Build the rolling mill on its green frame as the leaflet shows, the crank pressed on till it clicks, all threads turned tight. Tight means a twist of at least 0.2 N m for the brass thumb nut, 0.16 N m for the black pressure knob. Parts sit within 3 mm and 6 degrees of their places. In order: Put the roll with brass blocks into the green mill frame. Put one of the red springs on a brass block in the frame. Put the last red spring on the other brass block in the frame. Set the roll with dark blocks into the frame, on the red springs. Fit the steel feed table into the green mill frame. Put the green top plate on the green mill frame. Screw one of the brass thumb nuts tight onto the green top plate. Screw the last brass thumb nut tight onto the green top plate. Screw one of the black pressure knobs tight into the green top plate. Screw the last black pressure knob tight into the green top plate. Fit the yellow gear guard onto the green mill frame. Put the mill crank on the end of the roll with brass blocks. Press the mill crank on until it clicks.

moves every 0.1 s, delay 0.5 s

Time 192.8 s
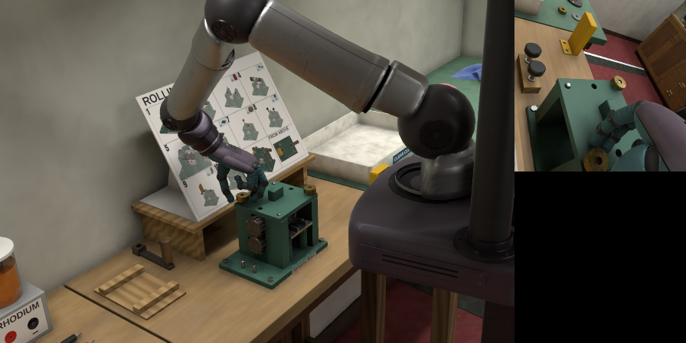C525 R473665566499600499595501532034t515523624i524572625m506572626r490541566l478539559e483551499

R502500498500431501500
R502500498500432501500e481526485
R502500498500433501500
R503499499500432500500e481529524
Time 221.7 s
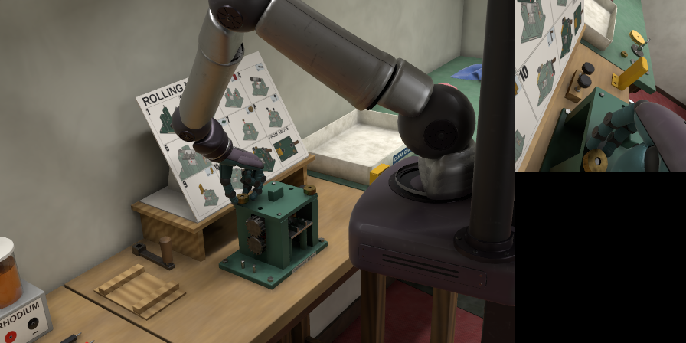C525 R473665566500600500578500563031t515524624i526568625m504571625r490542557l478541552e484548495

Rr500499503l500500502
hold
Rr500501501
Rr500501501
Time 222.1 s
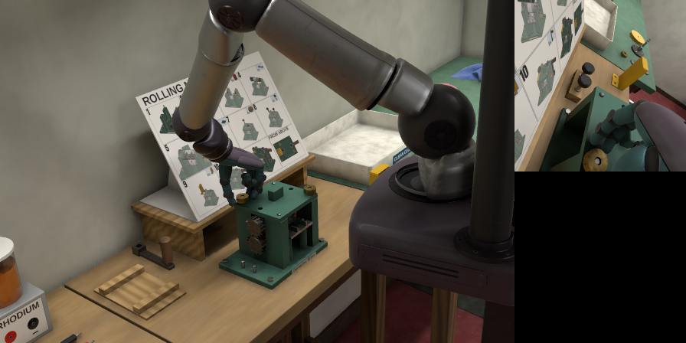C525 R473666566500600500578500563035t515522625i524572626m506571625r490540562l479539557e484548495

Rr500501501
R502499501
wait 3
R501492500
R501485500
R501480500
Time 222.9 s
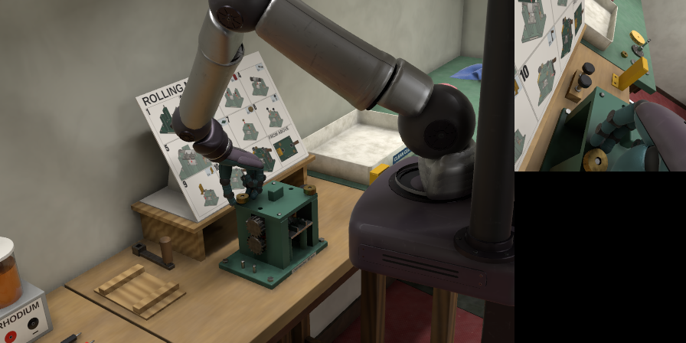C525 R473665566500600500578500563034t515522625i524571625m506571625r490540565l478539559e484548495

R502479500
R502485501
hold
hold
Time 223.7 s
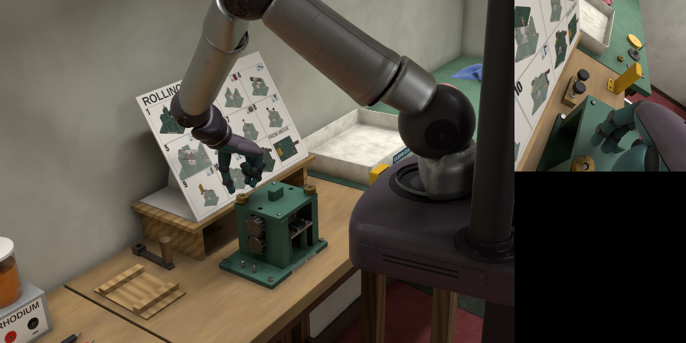C525 R473658566500600500578500563034t515522625i524571625m506571625r490540566l478539559e487544494

R501499501500552500500
R501500500500559500500e491525536
R501500500500560500500
R502500500499553500500
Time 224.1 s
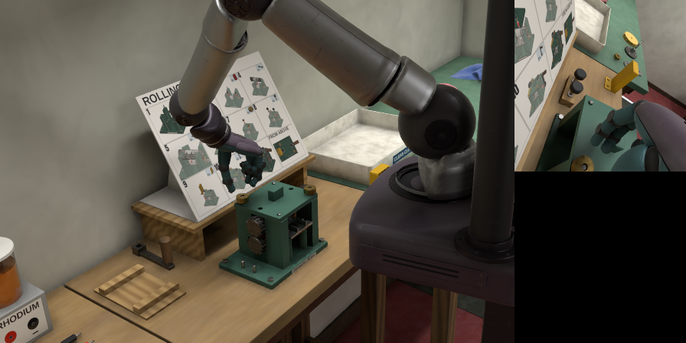C525 R473658566500600500585500553034t515522625i524571625m506571625r490540566l478539559e486545495

R502499500499543501500
R502499500499527501500
hold
R501499500500504500500
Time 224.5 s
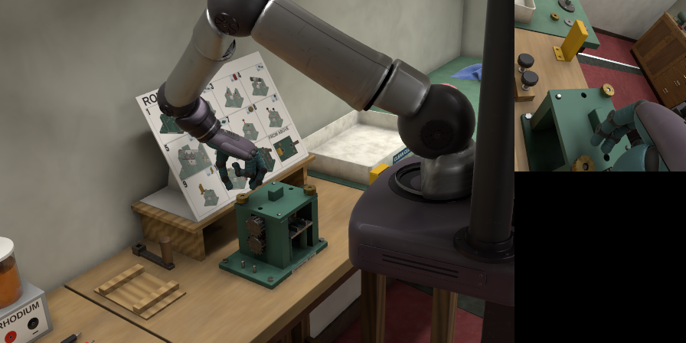C525 R473658566500600501599500489034t515522625i524571625m506571625r490540566l478539559e482554506

hold
hold
R505495505500497500500t500496500i500504500m500504500
R510490510501492501500
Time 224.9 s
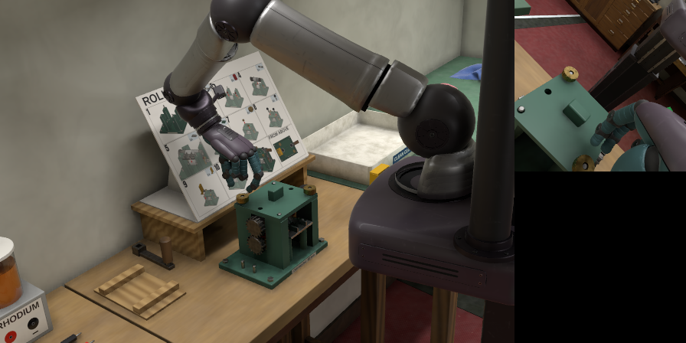C525 R473658566500600500588500452034t515522625i524571625m506571625r490540566l478539559e483557513

R516488517505483504500t500497500
R520489521511475507500
R523492522521469511500
R524495522529466514500
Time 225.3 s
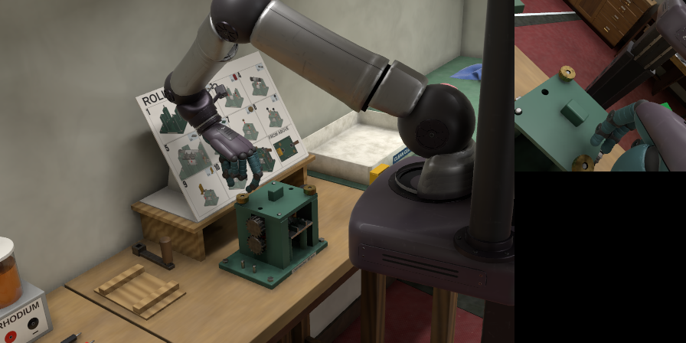C525 R473658567500600500588500452035t515522625i524572625m506572625r490540566l478539559e483557514

R524498520536465513500
R523500519540466510500
R521502517539468505500
R519502516535471499500
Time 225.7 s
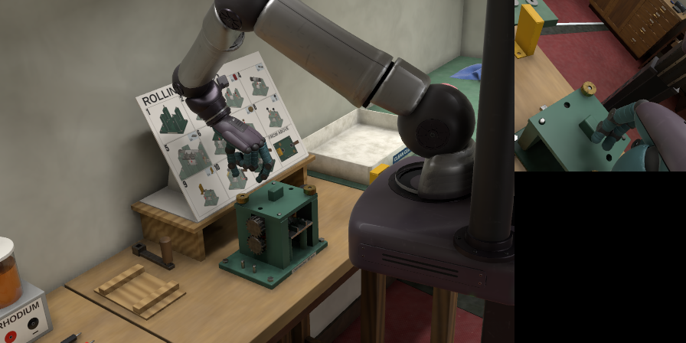C525 R479654574492599510596511476041t515519625i524575625m506575625r490540566l478539559e486549508

R517503516532473494500
R518504519529472487500
R520506524527468478500e463621457
R521508528520464469500e474611482
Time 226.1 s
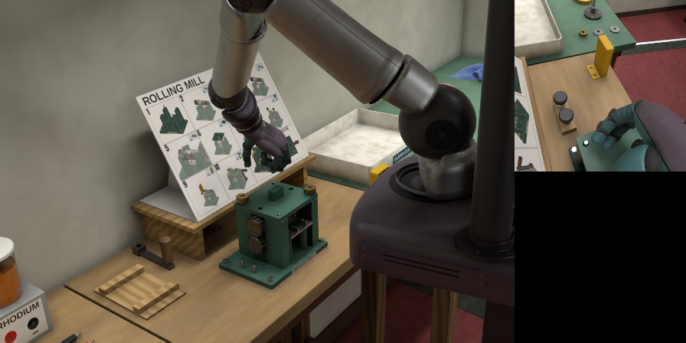C525 R486654583468584543594524524041t515519625i524575625m506575625r490540566l478539559e487544489

R521509531510461461500e483578512
R519512530498461458500e490534541
R517517528486461459500e496490566
R514522524477462462500e504464578
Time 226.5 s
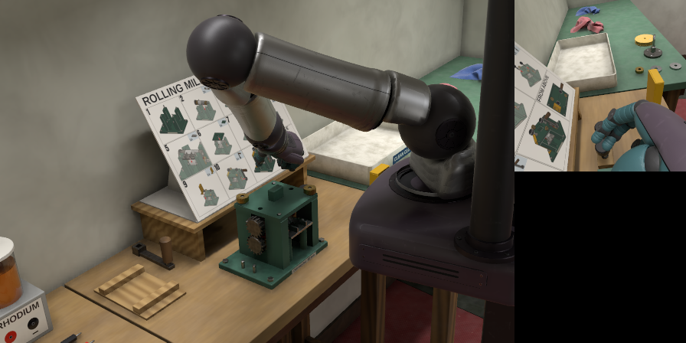C525 R491655590460571557580498559041t515519625i524575625m506575625r490540566l478539559e473573471

R511526522472461467500e513456585
R510529518474462473500e519467580
R509531513479465481500e517489566
R507530508486472488500e511508546
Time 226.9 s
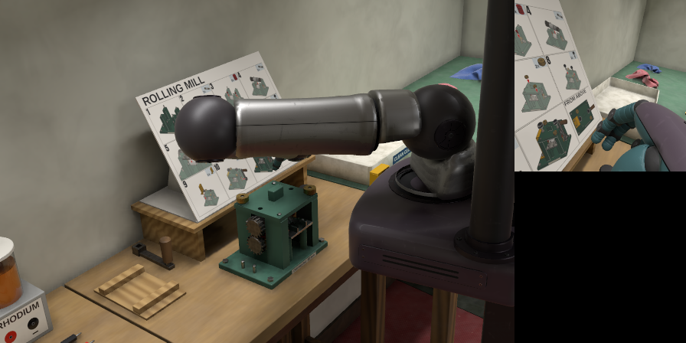C525 R497660599473586543535467588041t515519625i524575625m506575625r490540566l478539559e468590481

R504526504492480494500e505521529
R502519502497487498500e502518517
Re502511510
R501504500
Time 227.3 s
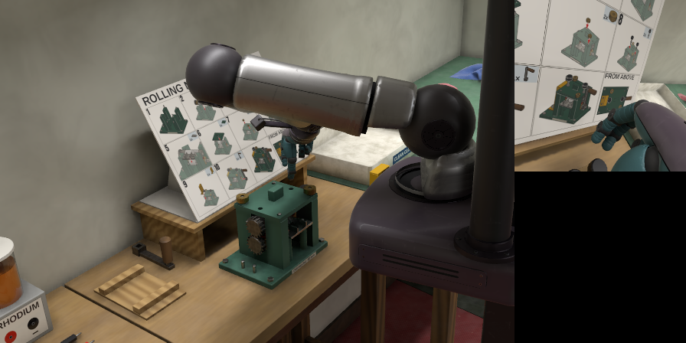C525 R501671605495600507484492598041t515519625i524575625m506575625r490540566l478539559e473579509

hold
R501500499
hold
hold
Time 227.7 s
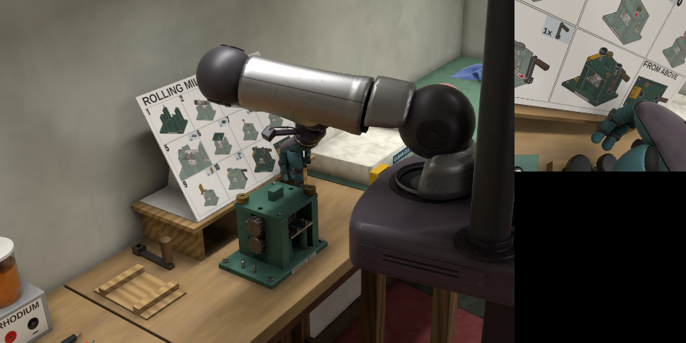C525 R502678606500600500465500594041t515519625i524575625m506575625r490540566l478539559e474584517

hold
R501499499
hold
R500499499
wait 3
R501507499
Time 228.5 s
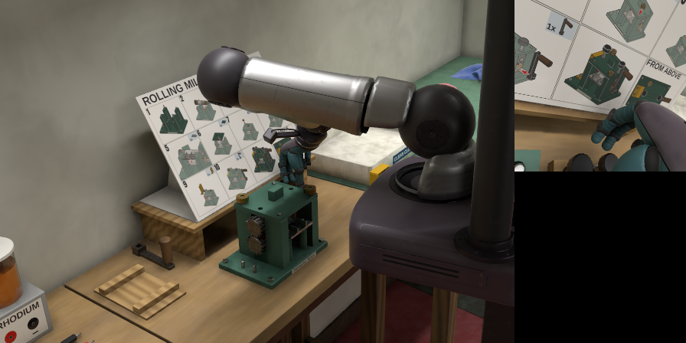C525 R502679606500600500465500593041t515519625i524575625m506575625r490540566l478539559e474584517

R501513499
R501518499
R501517500e498515501
R501515500e499515502
R500512500e499512501
R501508499e499507500
Re501503502
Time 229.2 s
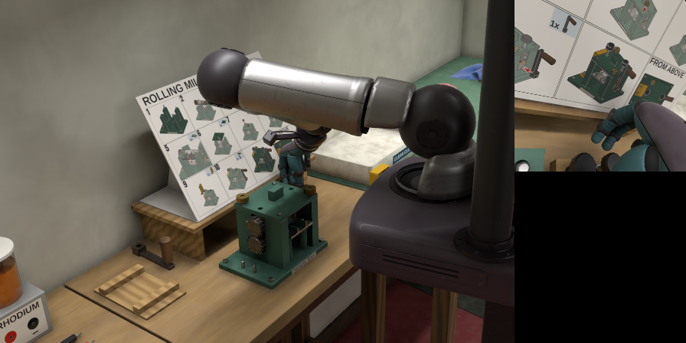C525 R502681605500600500464500593041t515519625i524575625m506575625r490540566l478539559e474587517

hold
R501499500
hold
hold
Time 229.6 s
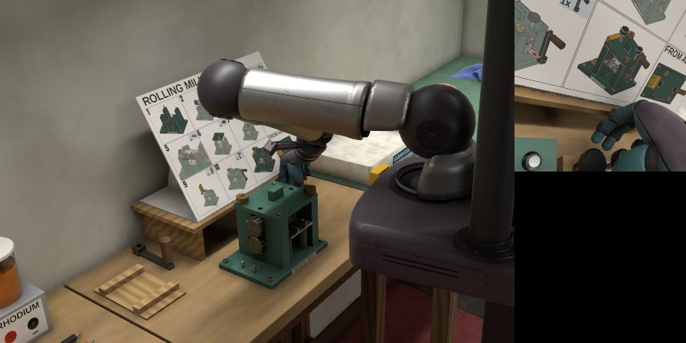C525 R502687606500600500464500593041t515519625i524575625m506575625r490540566l478539559e473591518

hold
R500499500t500506500i500495500m500495500
hold
Rt500506500i500495500m500495500
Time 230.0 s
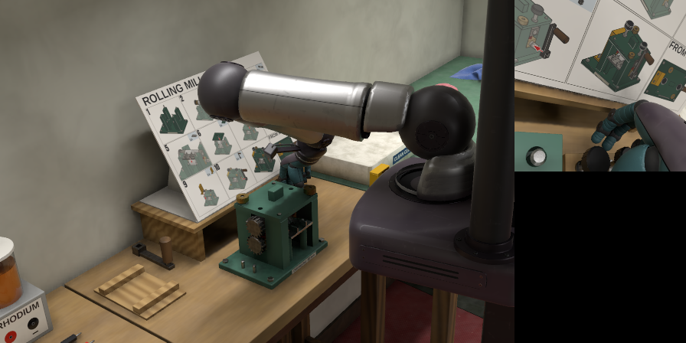C525 R502687605500600500464500593041t515519625i524575625m506575625r490540566l478539559e473591518

R501499500t500505500i500495500m500495500
Rt500505500i500495500m500495500
Rt500502500i500495500m500495500
Rt500504499i500499500m500498499
Rt501513497i499496499m500495498r500500498l501501499
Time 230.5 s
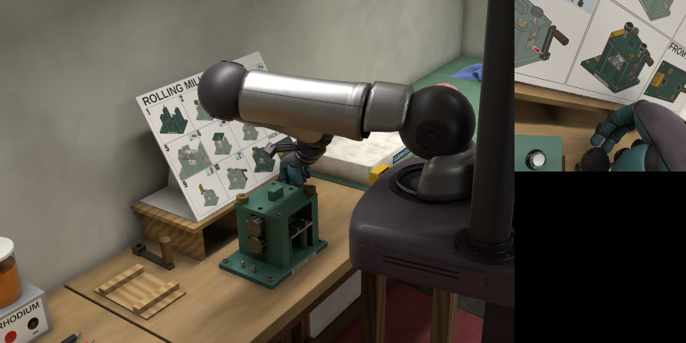C525 R502687606500600500465500593031t515524625i524570625m506570625r490540566l478539559e473591518

Rt502521493i499493497m500492496r500500497l501500497
Rt502523493i499490497m500490496l501500497
Ri499489497m500488496r500500497l501500497
Rr500500497
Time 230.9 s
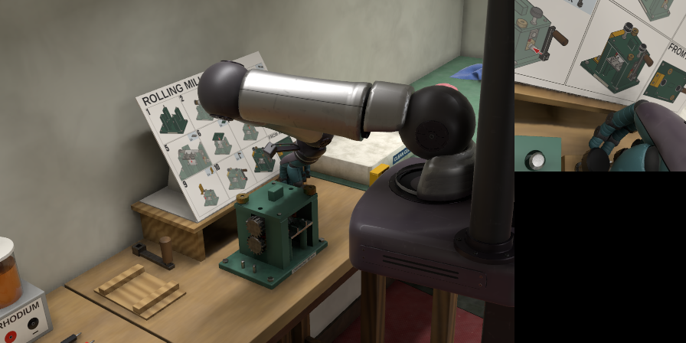C525 R502687606500600500465500593027t515525625i524566626m506567626r490540566l478539559e473591518

Rl500500498
Rr500500497l500500498
hold
Rr500501497l500501498
hold
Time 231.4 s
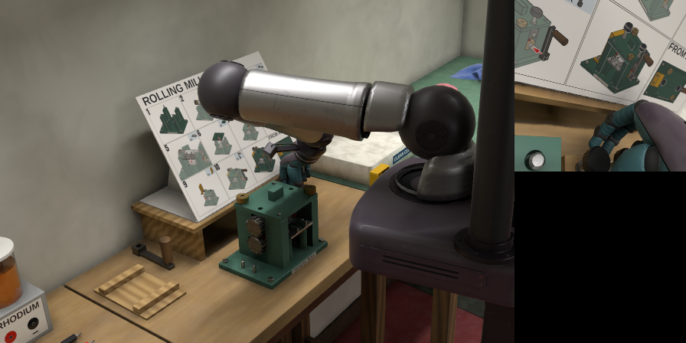C525 R502687606500600500465500593024t515528624i524566625m506568625r490540562l479539556e473591518

R501495500
R501490500r500501499l500501499
R501486500e501491499
R501486499e500491497
R501486499r499501499l500501499e500491497
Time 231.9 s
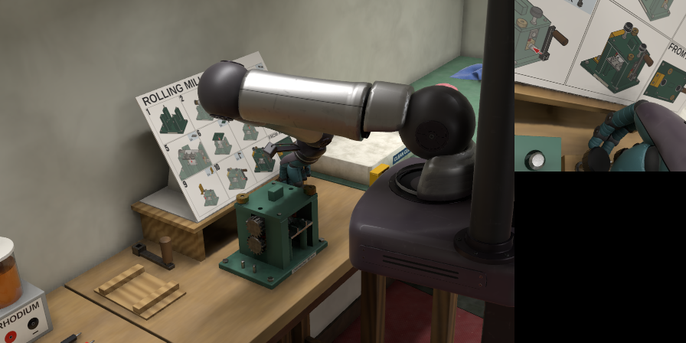C525 R502687606500600500465500593023t515528624i525566625m506567626r490541558l479540552e473591518

R500487499e500492497
R501491500499500500500
R501495500
hold
